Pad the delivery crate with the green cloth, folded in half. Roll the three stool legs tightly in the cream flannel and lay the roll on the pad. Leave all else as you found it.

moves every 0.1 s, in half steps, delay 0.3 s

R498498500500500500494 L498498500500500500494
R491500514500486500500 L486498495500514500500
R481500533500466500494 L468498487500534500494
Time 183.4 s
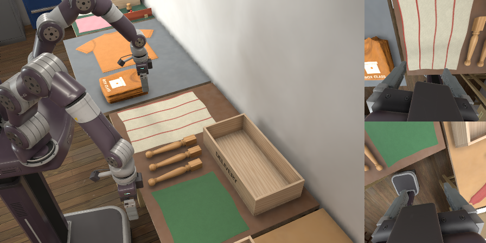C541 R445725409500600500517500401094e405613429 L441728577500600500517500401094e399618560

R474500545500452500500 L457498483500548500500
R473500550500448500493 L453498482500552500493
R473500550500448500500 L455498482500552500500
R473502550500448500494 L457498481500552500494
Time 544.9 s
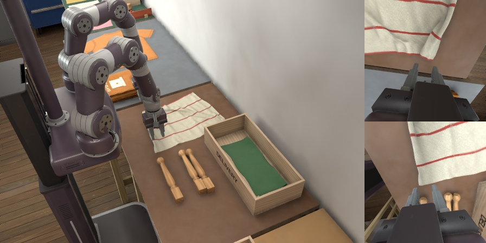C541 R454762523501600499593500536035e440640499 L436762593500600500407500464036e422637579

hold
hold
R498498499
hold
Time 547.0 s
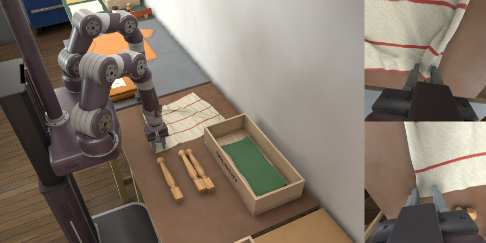C541 R454780521500600500593500536035e444656504 L438779587500600500407500463035e430653580

R503506499500500500494 L502502501500500500495
R504506500500500500490 L504502501500500500490
R504506500 L504502500e497504497
R506506500500500500494 L504504500500500500494
R506506500 L506502500
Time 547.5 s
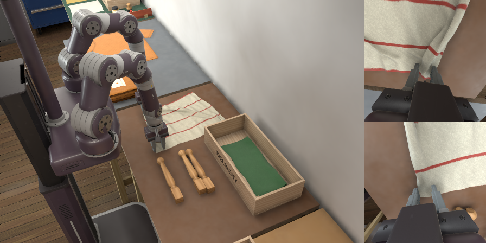C541 R454780521500600500593500536025e445656504 L439779587501600500407501463025e430653580

R506506500500500500495 L506504502499500502495
R506506500 L507504503
R506506500500500500495 L507504503500500500494
R506506500 L506504500
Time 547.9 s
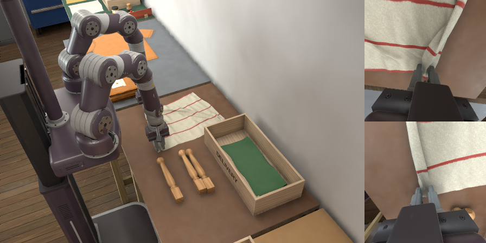C541 R455780522500600500593500536015e445656504 L439779587500600500407501463016e430653579

R506506500501500498497 L506504500500500500497
R508506501 L507504503
R506506500 L507504503
R506506500 L507504503
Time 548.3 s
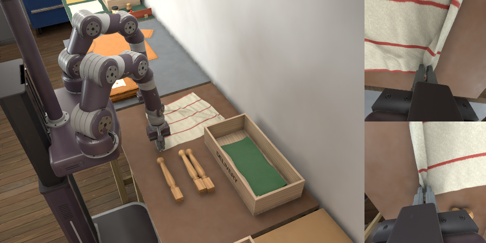C541 R456780522500600500593500536005e446656504 L441779588500600500407500463009e431654579

R506506500 L507504503
hold
R503506499
hold
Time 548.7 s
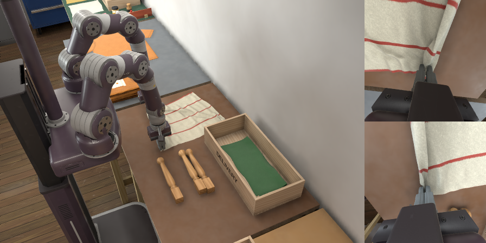C541 R458780523500600500593500536005e446656504 L442779588500600500407500463009e431654579

hold
R499484497 L500486500
R497462497 L496466499
R493448495500500500495 L489452496
R486444492 L482448495
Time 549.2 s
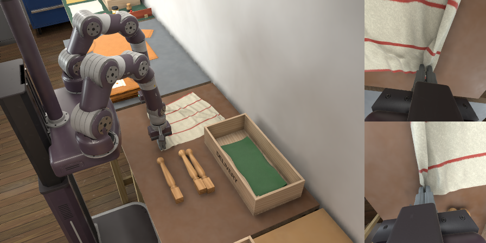C541 R458779523500600500593500536003e446655504 L442778588500600500407500463008e431653579

R482442491 L479444494
R482440491 L475440493
R482440491 L474440494
R482442491 L474442494
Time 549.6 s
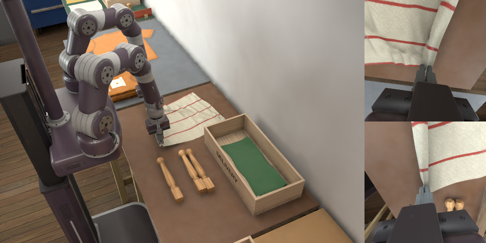C541 R456767522501600500593499536002e443645500 L439768588500600500407500463008e426642577

R482442491 L473442492
R482444491 L475444493
R488464493 L484464496
hold
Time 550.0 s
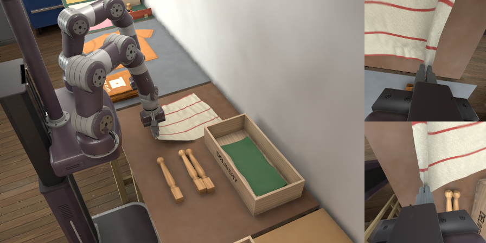C541 R452755521501600500593499536002e438633495 L434755587500600500407500463008e419630574

hold
hold
L499498497
hold
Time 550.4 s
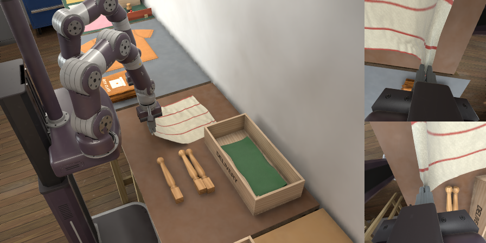C541 R451750520500600500593500536002e436630493 L432750587500600500407500463008e416627572

hold
R500500496
R500500496
hold
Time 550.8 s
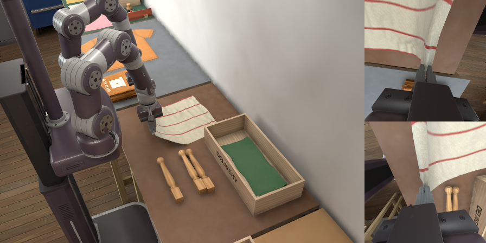C541 R451750520500600500593500536002e436630493 L432750586500600500407500463008e416626572

hold
R487516495 L491518496
R474536490 L484536496
R470544489 L482544497
R470544489 L480542497
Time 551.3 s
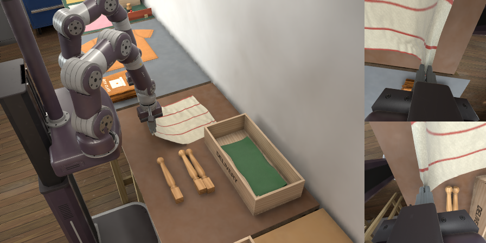C541 R451751520500600500593500536002e436631493 L432751586500600500407500463008e416628573

R470544489 L481542495
R472542489 L482540495
R474540490 L484538496
R476540489 L484538496
